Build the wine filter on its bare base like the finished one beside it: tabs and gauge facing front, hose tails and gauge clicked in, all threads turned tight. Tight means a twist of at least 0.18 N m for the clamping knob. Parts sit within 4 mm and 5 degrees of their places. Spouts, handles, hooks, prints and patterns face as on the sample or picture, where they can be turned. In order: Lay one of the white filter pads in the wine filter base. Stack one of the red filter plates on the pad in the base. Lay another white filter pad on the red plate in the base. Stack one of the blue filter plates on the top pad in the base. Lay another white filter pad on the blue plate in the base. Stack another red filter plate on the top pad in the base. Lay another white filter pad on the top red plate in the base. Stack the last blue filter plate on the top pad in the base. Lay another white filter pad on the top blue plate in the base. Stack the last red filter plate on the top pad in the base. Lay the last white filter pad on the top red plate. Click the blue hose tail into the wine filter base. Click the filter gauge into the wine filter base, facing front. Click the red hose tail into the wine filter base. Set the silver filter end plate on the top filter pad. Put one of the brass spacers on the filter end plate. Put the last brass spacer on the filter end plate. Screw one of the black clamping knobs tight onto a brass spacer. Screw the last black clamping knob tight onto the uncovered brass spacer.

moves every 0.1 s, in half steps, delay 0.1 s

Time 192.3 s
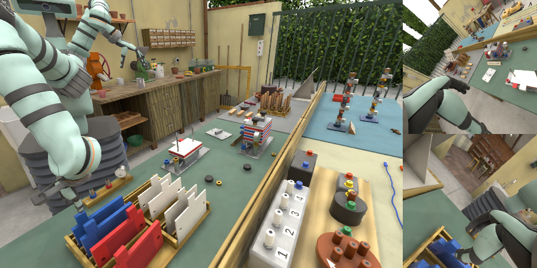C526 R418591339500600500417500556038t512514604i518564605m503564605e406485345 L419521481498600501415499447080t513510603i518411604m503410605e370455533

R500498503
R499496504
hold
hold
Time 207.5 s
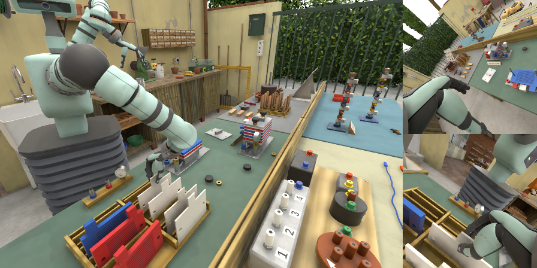C526 R458603377485596478417500556018t513524605i517554606m503555606e441509353 L420521481498600501415499447080t513510603i518411604m503410605e370455533

Rt501507500i500494500m500494500
Rt501510500i500491500m500491500
Rt501509499
hold
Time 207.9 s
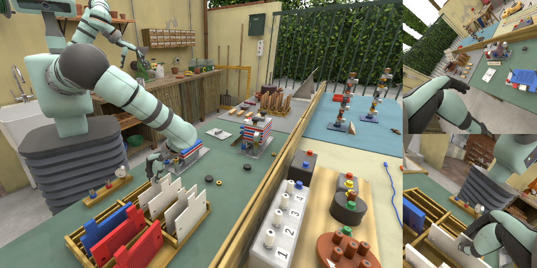C526 R458603377485596478417500556006t513531605i517549606m503549606e441509353 L420521480498600501415499447080t513510603i518411604m503410605e370455533

Rt500503499
Rt500505499i501497499m501498499
Rt500507498i501497498m501497498
Rt500508498m501496498
Rt499509497i500497498m500496498
Rt499510496i499496497m500495498
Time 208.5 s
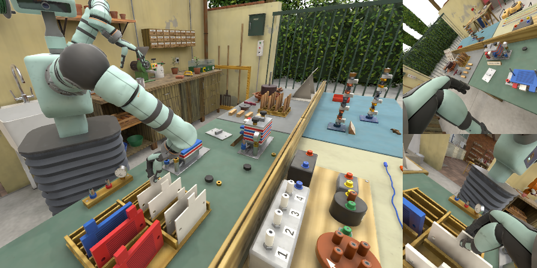C526 R458603377485596478417500556000t514533604i519546605m504546605e441509353 L420521480498600501415499447080t513510603i518411604m503410605e370455533

Rt499510496i498494498
hold
R497494500
R497480500
R497464500
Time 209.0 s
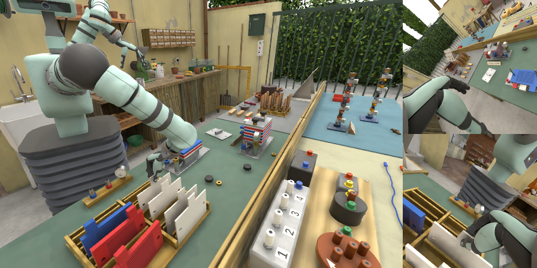C526 R458602377485596478417500556000t513534604i517546605m504546605e441509353 L420521480498600501415499447080t513510603i518411604m503410605e370455533

R498442506489496504500
R500428518476492506500
R504430545460488498500
R509440573449486486500t499501500i501499500m499500500e539492538
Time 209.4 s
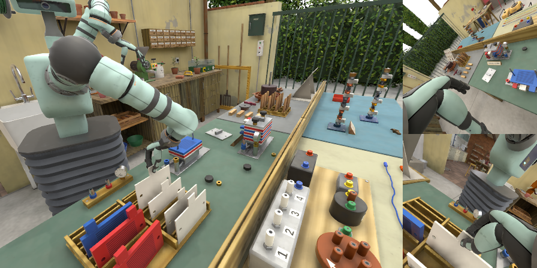C526 R458589380485593466415505552000t513534604i517547605m504546605e440505353 L420521480498600501415499447080t513510603i518411604m503410605e370455533

R512448591454492471500i502498500e545492546
R513452600462498458500t498502499i502497500m499499500e542496546
R510458603472502450500t499504498i501495499m500498499e544494553
R511466601477506447500t499506498i500495499m501497499e550494565
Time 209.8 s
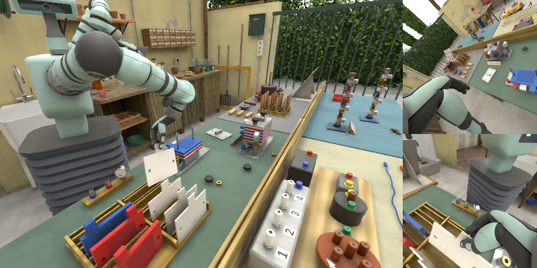C526 R462579396505579439417537541001t512533605i519546606m503547606e447504361 L420521481498600501415499447080t513510603i518411604m503410605e370455533

R511472601481510442500t500508497i499495498m501496498
R512478604483512439500
R513486605485512437500
R515494607485512440500
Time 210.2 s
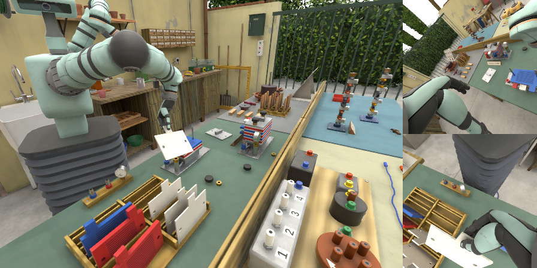C526 R467572421534556424449579535000t512533604i519545605m503546605e462503385 L420521480498600501415499447080t513510603i518411604m503410605e370455533

R515506607482510440500t500503500i499501500m500499500
R510520603477504441500t500505499i497502500
R500540597468492452500t501507498m500498499
R489558588462482465500t501509497i497500499m500497498
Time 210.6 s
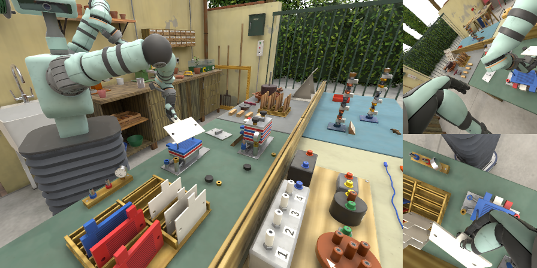C526 R470575444549523416491597521002t512533605i517547606m503547606e466506421 L420521481498600501415499447080t513510603i518411604m503410605e370455533

R473558579461476481500t501509497i499498499m500496498
R459550570468474494500t501509496i501495498m501495497
R465526554482482500500
R478504536
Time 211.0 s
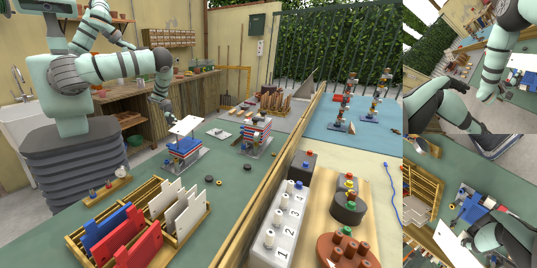C526 R465586462564495423502600495000t513535604i516548605m504546605e457516450 L420521481498600501415499447080t513510603i518411604m503410605e370455533

R490496515
Rt499500500i502496500m499500501
Rt499500501i502494500
R500498500i501491499m498500502
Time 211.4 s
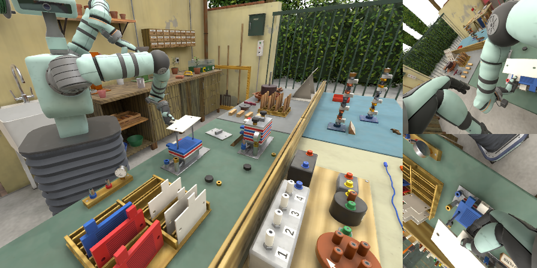C526 R463586465565494424502600494001t513533604i518547606m504546605e456516452 L420521481498600501415499447080t513510603i518411604m503410605e370455533

Rt499504500i500492498m498498500
R497498500500500497500t500508498i499494497m499497499
R497506497498498490500t501512496i499506501m501496497
R500514497496498486500
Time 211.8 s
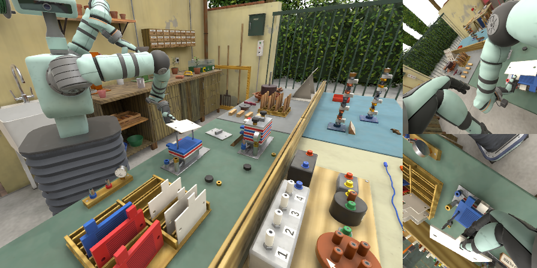C526 R463586466565493424503600494001t511531606i519543605m502546606e455517453 L420521481498600501415499447080t513510603i518411604m503410605e370455533

R498514499496498486500
R498512499498498487500t499501499i499497498m501499499
R498512499t499500499i499494497m502499499
R498514499t499499499m502498499
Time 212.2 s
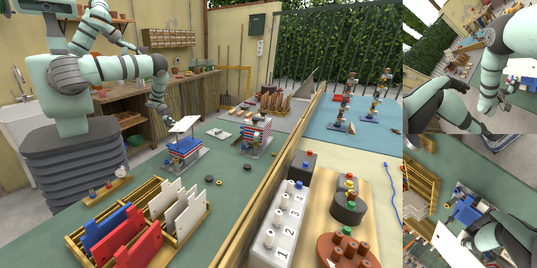C526 R463589465565485426513599491001t512534604i518548606m503547606e453520456 L420521481498600501415499447080t513510603i518411604m503410605e370455533

R498516499t499502498m502497499
R498522499t500505498m501496499
R498534499t500509497m500496499
R498542499
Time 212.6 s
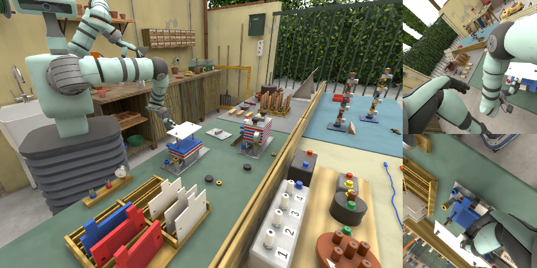C526 R463593465565485426513599491001t512532604i517546605m505546605e453523456 L420521481498600501415499447080t513510603i518411604m503410605e370455533

R498540499505500507500
R498532499510500513500t499503500m498500500e505516491
R498524499511500515500t500504500m497500499
R498518499511500515500t500506500m497500499
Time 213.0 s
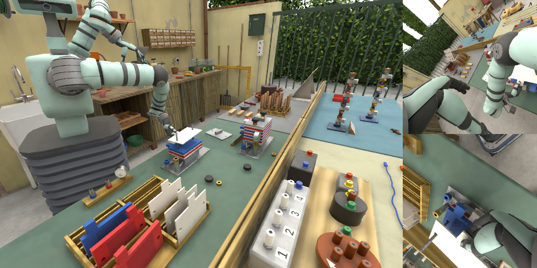C526 R464603465565490425508599494001t512533604i517546605m505546606e453530456 L420521481498600501415499447080t513510603i518411604m503410605e370455533

R498512499508500512500t501508499m497499498
R498508499506500508500t502510498m499498498
Rt502511496m502497498
R498498499502500501500
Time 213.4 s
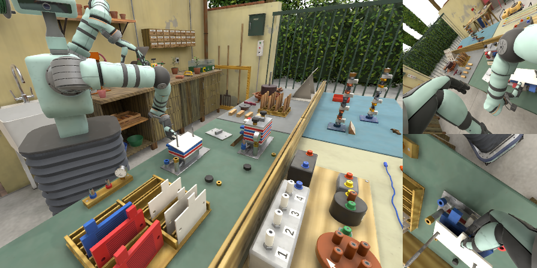C526 R463607465566501425499600501000t512534605i517547605m500547605e455531452 L420521481498600501415499447080t513510603i518411604m503410605e370455533

hold
Rt500499498m502496500
Rm502494501
Ri500497499m501495500
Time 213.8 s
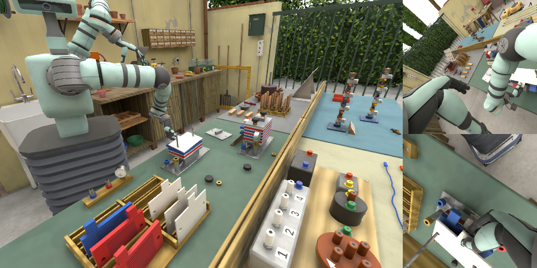C526 R464607465566502425499600501000t512535604i518548605m503548605e455531452 L420521481498600501415499447080t513510603i518411604m503410605e370455533

R498496499t500502500i500501500m500500499
R498494499i500503501m499504499
R496492502t500503500i500504500m499505499
R492490504t500501500i500504501m499504500
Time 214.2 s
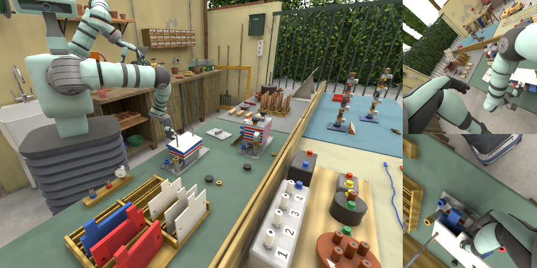C526 R463607465566502425499600501003t512532604i518548605m504547605e455531452 L420521481498600501415499447080t513510603i518411604m503410605e370455533

R486494507t500499500i500504500m499503500
R484500510t500493500i500506500m500505500
R480508512t500487500i500510500m500510500
R476514513t500483500i500514500m500515500
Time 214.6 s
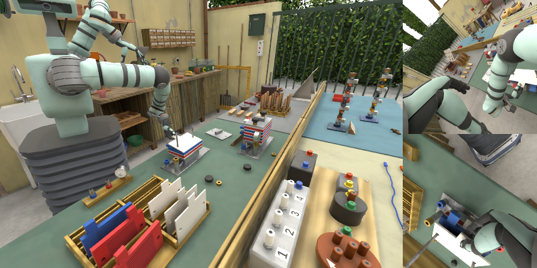C526 R461606467566502425499600501008t512531604i518552605m503552605e454531453 L420521481498600501415499447080t513510603i518411604m503410605e370455533

R469510518i500510500m500512500
R465504520500500503500
R463498510504502511500
R463492495509502521500m501499500
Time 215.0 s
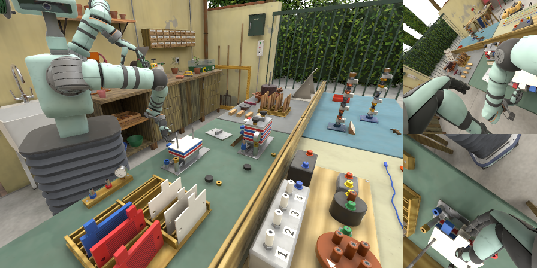C526 R454609471565503424497600502037t512515604i518565605m503566605e451534457 L420521481498600501415499447080t513510603i518411604m503410605e370455533

R468486470511504527500
R474484447510506532500
R481484432511506533500
R486482423511506533500
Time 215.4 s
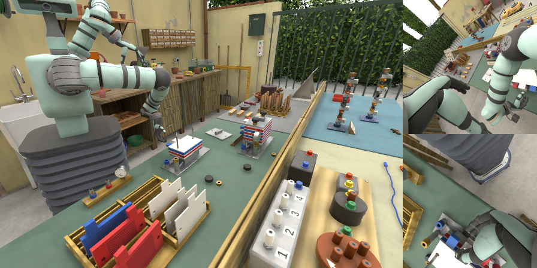C526 R448607465561520424479597509038t512514604i518565605m504565605e457532448 L419521481498600501415499447080t513510603i518411604m503410605e370455533

R490480416511506533500
R490478410509508533500
R492476404509508533500
R496476400510508532500
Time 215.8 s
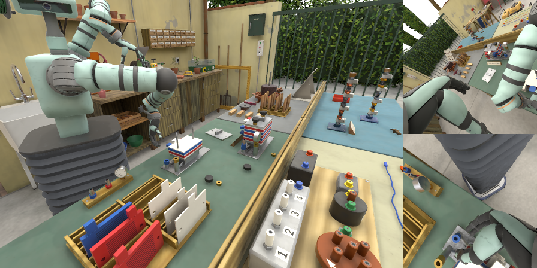C526 R445604447550542424455587519038t512514604i518565605m504565605e467530423 L420521481498600501415499447080t513510603i518411604m503410605e370455533

R498476397510508532500
R500476395511506530500
R500476395510506529500
R501476396508508528500
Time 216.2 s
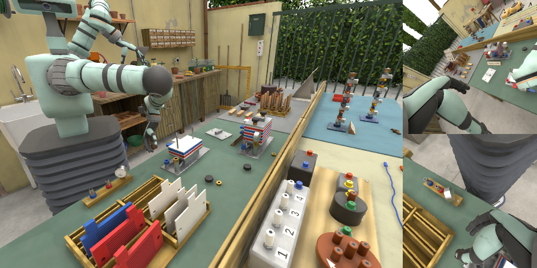C526 R444600425534559427437572529038t512514604i518565605m504565605e466524391 L420521480498600501415499447080t513510603i518411604m503410605e370455533

R504476399509508526500
R504474399511506525500
R505474397512506523500
R505476397510506522500
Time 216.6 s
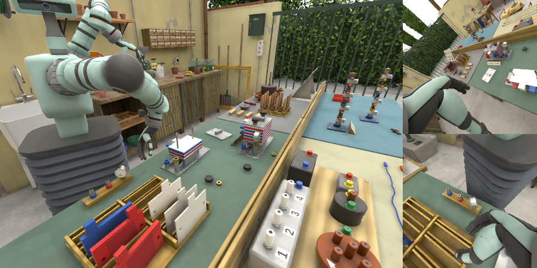C526 R445596402517571432425554538038t512514604i518565605m504565605e452513364 L420521480498600501415499447080t513510603i518411604m503410605e370455533

R505478397510506522500
R508476397512506520500
R511478397512504520500
R511480397512504520500
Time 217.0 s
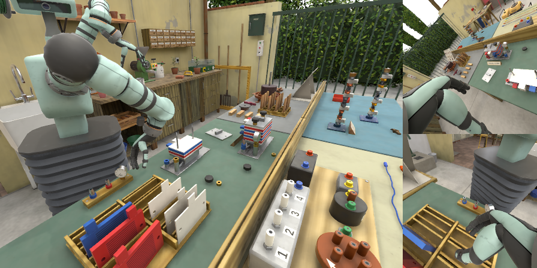C526 R447591376499580441419535548038t512514604i518565605m504565605e432502348 L420521480498600501415499447080t513510603i518411604m503410605e370455533

R511482397514504520500
R511486397516504521500
R513494404515504523500
R513504417515504523500
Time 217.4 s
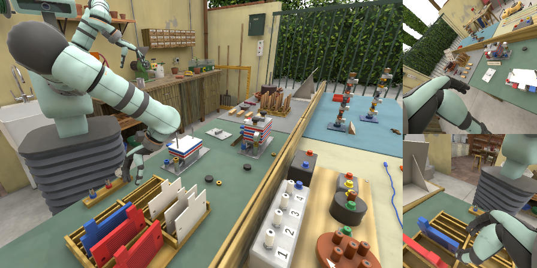C526 R449588353484586452417515554038t512514604i518565605m504565605e427500346 L420521480498600501415499447080t513510603i518411604m503410605e370455533

R508512447510502519500
R504514477505500512500
R500508494
hold
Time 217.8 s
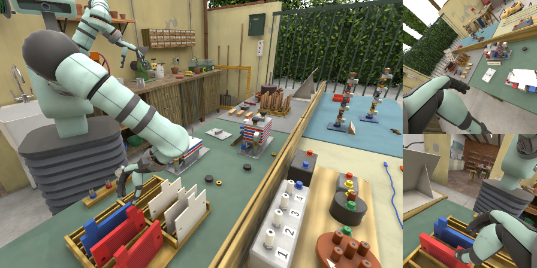C526 R450591343472587459418500557038t512514604i518565605m504565605e431504347 L420521480498600501415499447080t513510603i518411604m503410605e370455533

R497498503
R497498503500500500500
hold
R499500502t500503500i500497500m500497500
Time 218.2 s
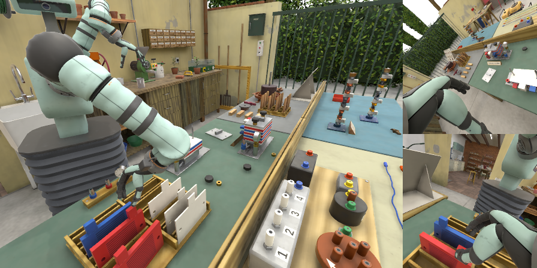C526 R450591344472587459417500556038t512514604i518565605m504565605e432504348 L420521481498600501415499447080t513510603i518411604m503410605e370455533

R499508502t500505500i500495500m500495500
R497520500
R497532500t501503500i500498500m500499500
R497538503499500502500t502517496i500490498m500495499
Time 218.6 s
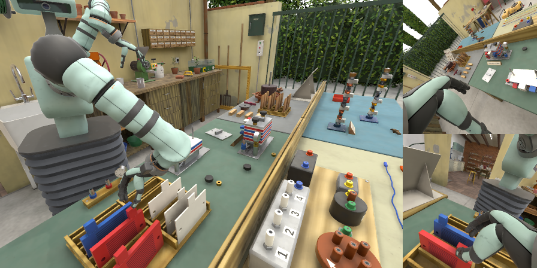C526 R450595344472587459418500557029t512518604i518560605m504560605e435507349 L420521481498600501415499447080t513510603i518411604m503410605e370455533

R497534503t501503500i500497500m500499500
R497524500t501516495i500489497m500493498
R497512500501500498500t499493502i500504501m500501501
Ri500504501
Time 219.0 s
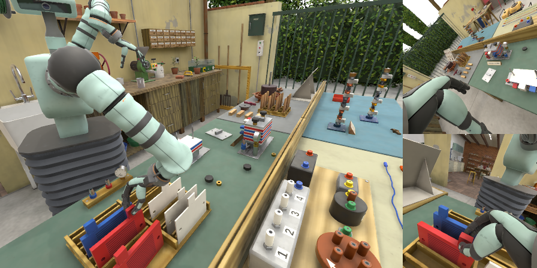C526 R451603344471586459418499557012t514529602i518553604m504556604e438511350 L420521480498600501415499447080t513510603i518411604m503410605e370455533

Rt499489503i500507502
Rt500495501i500503501
Ri500501500
hold
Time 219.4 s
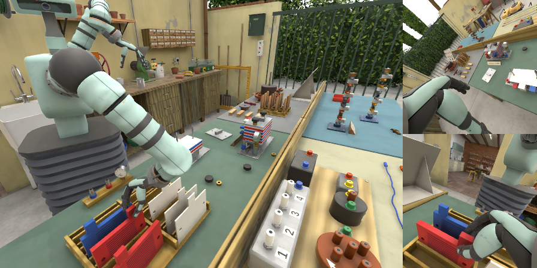C526 R450603344471587459418499557026t513520605i518559606m504559606e438511350 L420521481498600501415499447080t513510603i518411604m503410605e370455533

hold
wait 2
Rt501514499i500490500m500488499
hold
Ri500490500m500489499
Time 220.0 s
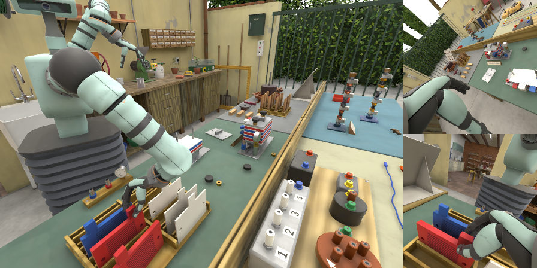C526 R450603344471587459418499557011t513528605i518553606m504551605e438511350 L420521480498600501415499447080t513510603i518411604m503410605e370455533

Rt501507500i500493500m500494500
Rt501511498i500491499m500490499
Rt501516496i500488497m500487497
Rt501521493i499485495m500486495
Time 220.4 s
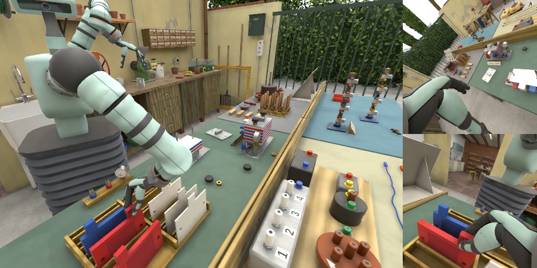C526 R450603344471587459418499557007t514528606i518548607m504548607e438510350 L420521481498600501415499447080t513510603i518411604m503410605e370455533

Rt501525490
Rt501527489m501488494
Rt501529488
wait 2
R497482500
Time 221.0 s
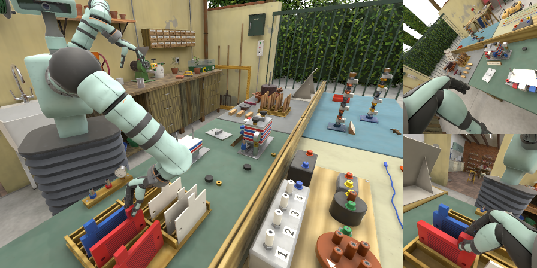C526 R450603344471587459418499557006t513528606i519547606m502546607e438510350 L420521481498600501415499447080t513510603i518411604m503410605e370455533

R497460500
R497432503493498502500
R496410507486496504500
R495400522477494502500
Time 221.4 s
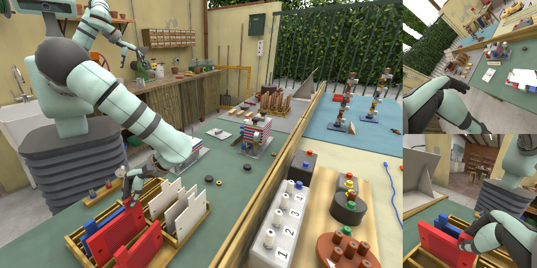C526 R450589344471584454416501555006t513528606i519547607m502546607e432504348 L420521480498600501415499447080t513510603i518411604m503410605e370455533

R495400537469490500500
R495410559468492491500
R500424578471496481500e482494493
R503442589477498475500e498504499
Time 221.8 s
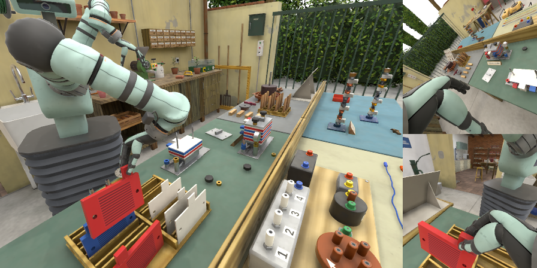C526 R450572354478575437414516549006t513528606i519547607m502546607e426499346 L420521481498600501415499447080t513510603i518411604m503410605e370455533

R508460596480500470500
R511476598483504467500
R514488601484506466500
R517498604484506466500
